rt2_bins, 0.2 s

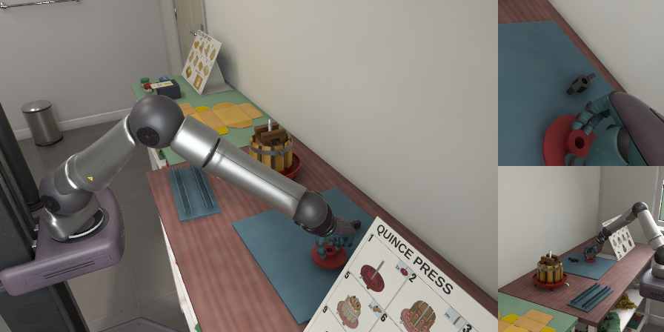R 634 -261 44, 0 0 -100, 94 34 0, 28, tips 15 22 124, 24 65 125, 6 66 125, -10 40 61, -21 39 55. Base. Camera 210 -824 736, 30 79 -53, 92 -39 -5

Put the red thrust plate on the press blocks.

0 130 144 156 128 128 123 220 128 131 128 128 127 128 128 127 128 128 128 127 128 128 127 128 128 128
